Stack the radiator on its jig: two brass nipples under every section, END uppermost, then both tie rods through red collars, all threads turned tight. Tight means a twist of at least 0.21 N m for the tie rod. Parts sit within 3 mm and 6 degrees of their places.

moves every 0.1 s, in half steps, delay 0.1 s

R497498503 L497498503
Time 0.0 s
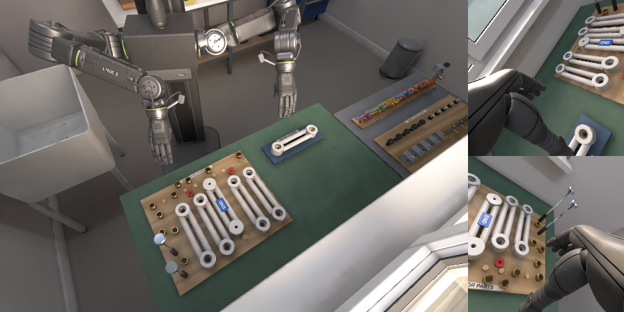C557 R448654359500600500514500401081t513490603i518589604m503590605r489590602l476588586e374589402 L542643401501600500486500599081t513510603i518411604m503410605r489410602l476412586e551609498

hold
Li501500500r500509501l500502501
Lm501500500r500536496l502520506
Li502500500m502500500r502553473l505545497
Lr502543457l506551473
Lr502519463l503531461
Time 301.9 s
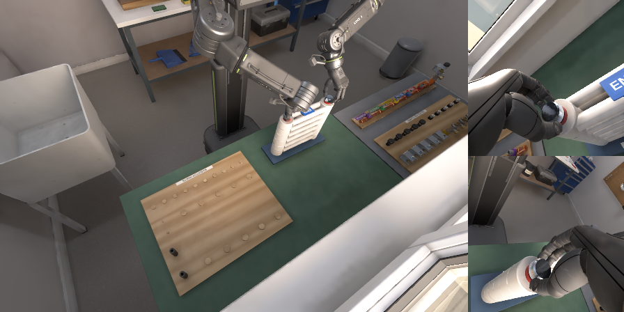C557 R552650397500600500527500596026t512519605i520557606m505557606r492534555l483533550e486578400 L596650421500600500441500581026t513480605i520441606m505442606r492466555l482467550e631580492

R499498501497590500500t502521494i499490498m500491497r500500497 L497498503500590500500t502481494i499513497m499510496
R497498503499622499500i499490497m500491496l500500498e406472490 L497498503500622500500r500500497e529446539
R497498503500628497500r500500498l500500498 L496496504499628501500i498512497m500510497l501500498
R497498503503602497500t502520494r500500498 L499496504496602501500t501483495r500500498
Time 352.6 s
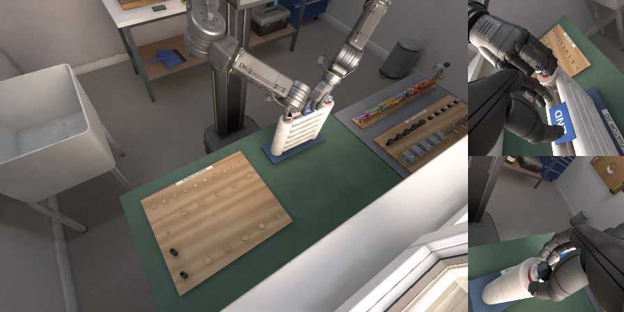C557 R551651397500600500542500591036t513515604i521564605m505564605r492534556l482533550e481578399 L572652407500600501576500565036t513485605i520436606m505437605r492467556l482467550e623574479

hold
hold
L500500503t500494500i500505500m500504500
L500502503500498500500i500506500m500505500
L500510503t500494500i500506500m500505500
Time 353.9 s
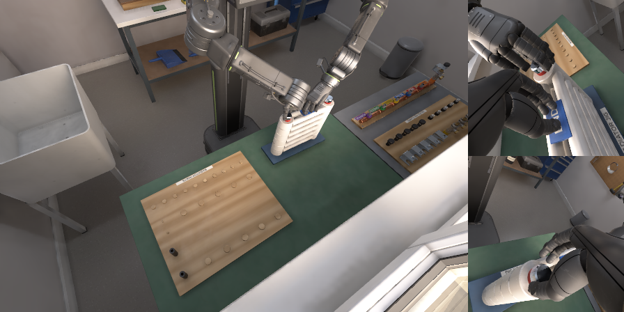C557 R551651398500600500542500591036t513515604i521564605m505564605r492534556l482533550e481578400 L572654407500600500576500565012t513476605i520452606m505451605r492467556l482467550e622576478

L500534503499502501500m500505500
Lm500505500
Lt499491499m500503500
L497534500t499491499
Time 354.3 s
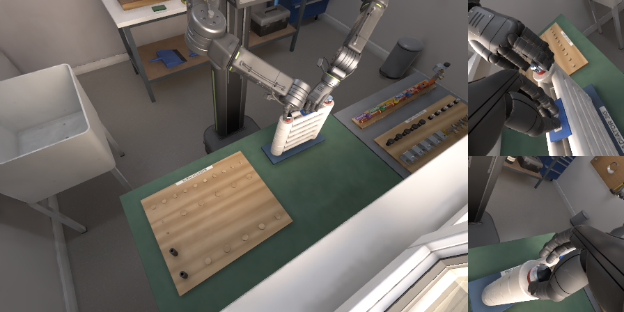C557 R551651398500600500542500591037t513515604i521564605m505564605r492534556l482533550e481578400 L573654408501600501576499565003t513474605i520458605m505457605r492467556l482467550e621576478

Lt499490499
R501502493i499495500m500495500 Lt500491498i499501500m500502499
R501504487t499500500 Lt500483495i498504499m500505498r500499498l500500499
R500504486i500495500m500495500 Lt501477492i498507497m499507496r500500497l501500498
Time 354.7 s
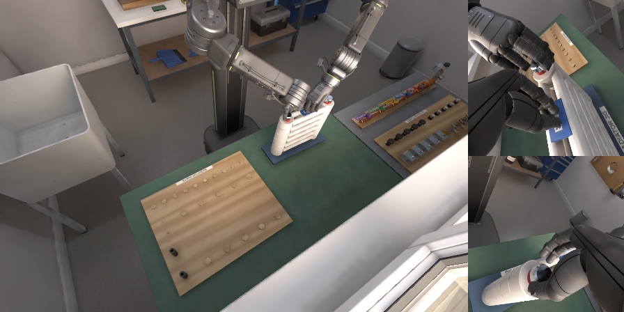C557 R551651398500600500542500591035t513515604i520563605m505562605r492534556l482533550e481578400 L573654408501600501576499565002t514473606i520459605m505459605r492467556l482467550e621576478

R500504489i500495500m500495500 Lt501476491i498507497
Ri500495500m500495500 Li499504498r500500498l501500498
Ri500495500m500495500 Lt501477491m500502499r500500498l500500498
R497502492500502500500i500495500m500501500 Lr500500498l500500498
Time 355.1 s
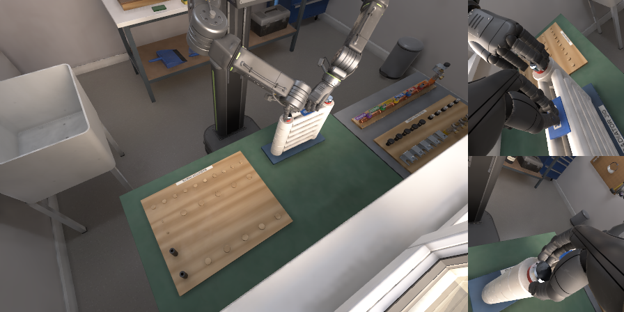C557 R552651397500600500542500591029t512515604i520556605m505556606r492534556l482533550e482579400 L573654408501600501576499565000t514470605i519463604m504465602r492466553l482467548e622576478

Ri500495500 Li498504498r500500498l500500498
R497502492500522500500t501506499i499498499m500496498l501500500 Lr500500498l500499498
R498502493500556500500t502518497i498491497m499489497r500500498l501500499e452488495 Lr500500498
R497502494500588500500t503529491i497485494m499483493l501500498 Li498507497r500499498l500499498
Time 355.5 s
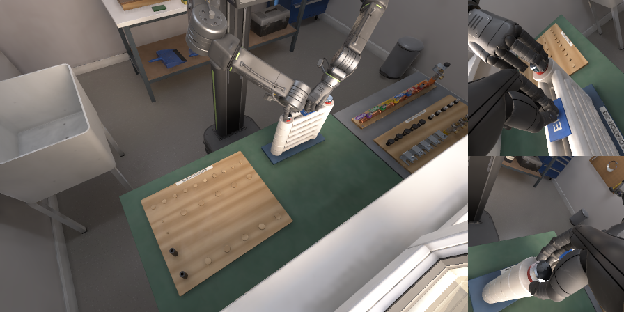C557 R551651397500600500545501589028t512516604i520555606m505558606r492534556l482533550e481579400 L573655407500600500577499564000t513465604i519460605m505464602r492466550l482467545e621577478

R498502493500606497500t504534486i497481492m499479490r500500497e422468494
R500502492500592497500l500500498 Lr500499499
R500500492501560496500t508532486m498478489r500500498l500500498 Lr500499499l500499499
Rt510532486r500500498
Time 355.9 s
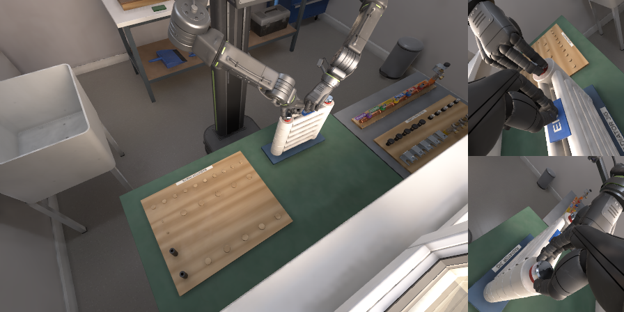C557 R551651397499600499583501555021t508521604i520552605m509557606r492534553l482533548e470574399 L572655408500600500576500564000t513464603i519460605m505464602r492466548l482466544e622577479

R500500489501510499500t512532486i497484493m495477489r500500498l500500498
Rt513532486r500500498 Lr500499499
hold
Rt512532485m502478489r500500498l500501498
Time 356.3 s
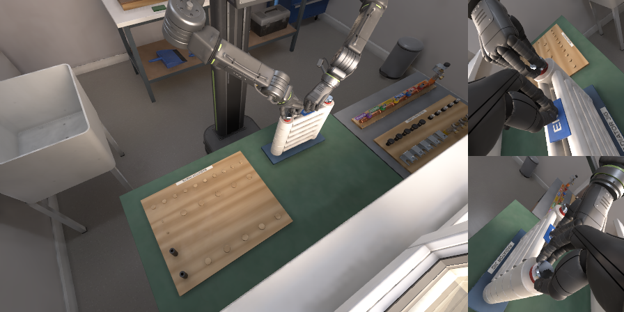C557 R551651397500600500589500545020t509522604i521552605m503557606r492534550l482533545e468573399 L572655408500600500576500564000t513464603i519460605m505464602r492465547l482465543e622577479

hold
Ri496482493m505481491r500501498
hold
Rt506524491i496484494m505485493
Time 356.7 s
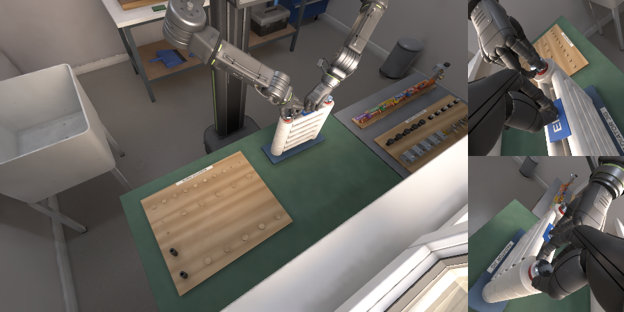C557 R551651397500600500589500545019t512522603i522554605m499554605r492534548l482534543e468573399 L572655408500600500577500564000t513464603i519460605m505464602r492464547l482465543e622577479

Rt501508498i498494498m501494498r500499500
R499502496500500500500t499500500i500500499m498499500r500499501
R499502496500498500500t499499500i500501500m498500500
R499502496t499499500i500501500m499501500
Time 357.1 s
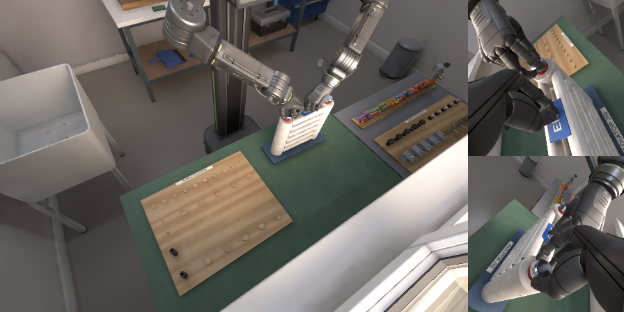C557 R551651397500600500589500545022t513521604i522555605m500556606r492534548l482534543e468573399 L572655408500600500577500564000t513464603i519460605m505464602r492464547l482465543e622577479

R499500501500496500500t500498500i500501500m499502499
R497500506500490500500t500495500i499506500m501506499r500500502l500500501
R499500504500462500500t500495500i498508499m504508499r500499502l500499503
R499500501501430501500i498506500m505505500r500501504l500499502
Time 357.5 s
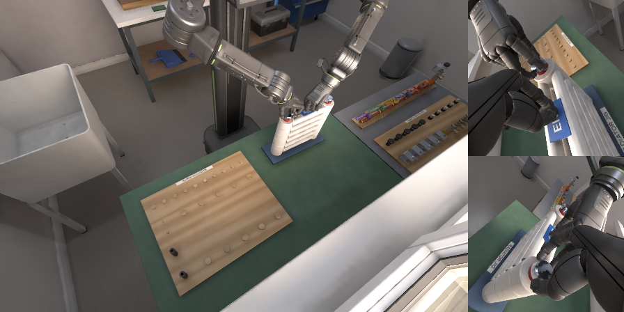C557 R551651397500600499588500548028t512518604i522558605m498559605r492533549l482534544e468573399 L572655408500600500577500564000t513464603i519460605m505464602r492464547l482465543e622577479

R500502497501404501500i499502500r500500503l500499504e569526503
R500500497501400501500m503500500
R501500499501426499500r500500502l501500503
Rm502500500
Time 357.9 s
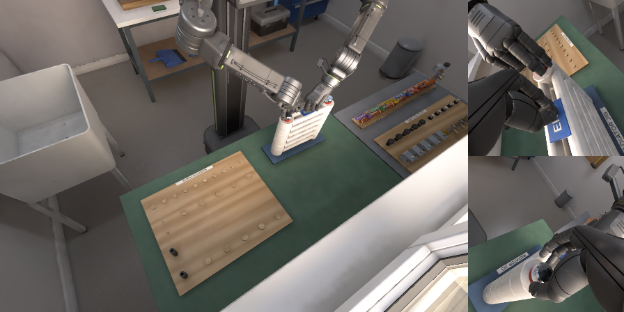C557 R551651398500600499557501582037t512515604i520564605m503564605r492533553l482533548e477577399 L572655408500600500576500564000t513464603i519460605m505464602r492464547l482465543e622577479

R500502497r500500502l500500501
Rl500500501
Rt500501501
hold
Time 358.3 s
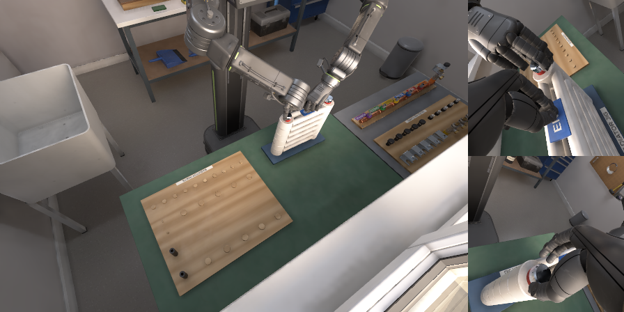C557 R551650398501600500542500591037t512514604i520564605m505564605r492533555l482533550e481578400 L572655408500600500576500564000t513464603i519460605m505464602r492464547l482465543e622577479

hold
hold
R498504493
R498506490
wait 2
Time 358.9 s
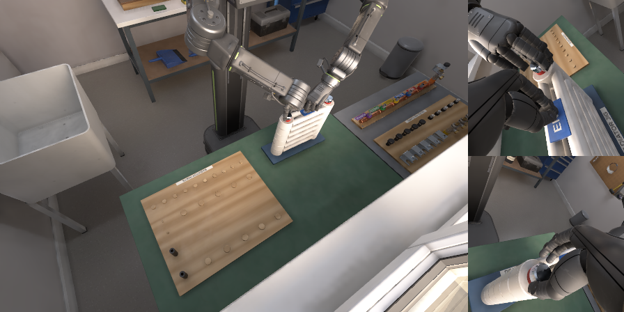C557 R551651398501600500542500591036t512515605i520564605m505564605r492533555l482533550e481578400 L572655408500600500577500564000t513464603i519460605m505464602r492464547l482465543e622577479

hold
hold
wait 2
R500502494t500506499i500495500m500496500
R498502493
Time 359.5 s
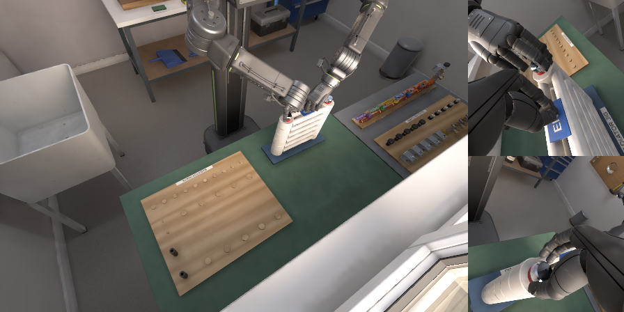C557 R551651397501600500542500591036t512515605i520564605m505564605r492533555l482533550e481579400 L572655408500600500577500564000t513464603i519460605m505464602r492464547l482465543e622577479

R498502493t500505500i500495500m500496500
Rt500499500i500495500m500496500
Ri500495500m500496500
R499502496500502500500i500495500m500501500
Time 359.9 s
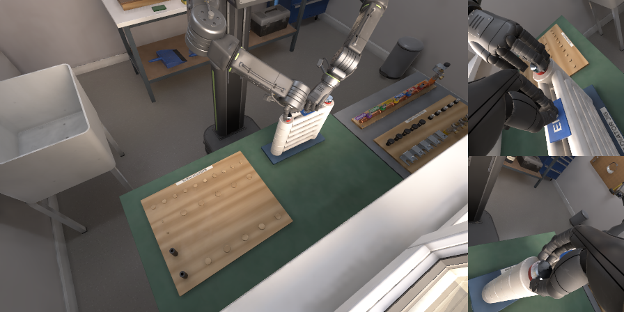C557 R551651397501600500542500591027t513519605i520558605m505559605r492533555l482533550e481579400 L572655408500600500577500564000t513464603i519460605m505464602r492464547l482465543e622577479

Rt500501500i500499500m500499500
R500502494500508500500t501515497i499494498m500493498r500501499l500500499
R500502494501538501500t503527491i498488495m499487495r500500498l500500498
R499502496501572501500t503526491i498487495m499487495r500500497e445484494
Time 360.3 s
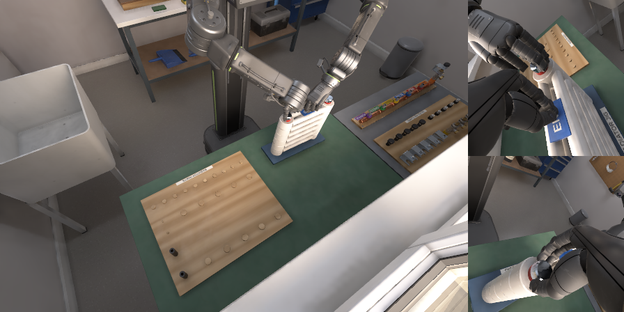C557 R551651397501600499544500590025t513520604i520555605m505558605r492534555l482533550e481579400 L572655408500600500576500564000t513464603i519460605m505464602r492464547l482465543e622577479

R499502496500598500500t502526491i498487496m499487495l501500498
R500500494501604499500t505528489i497486495m499485494r500500498l501501498
R501500493500576497500t509531487i497485495m499482493r500500498
R501500493501542496500t512534485i496484494m499479491r500500498l500500498
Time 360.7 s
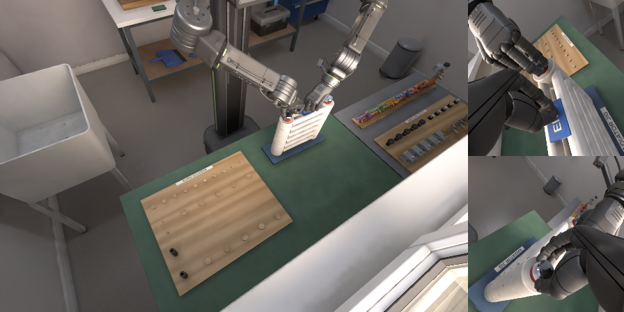C557 R551651397499600499580501560021t506522603i521552604m505559605r492534552l483533547e471575399 L572655408500600500576500564000t513464603i519460605m505464602r492464547l482465543e622577479

Rt514534484r500500498l500500498
Rt515534484m500479490r500500498
R501500490500504500500t516534484r499501498l500500498
hold
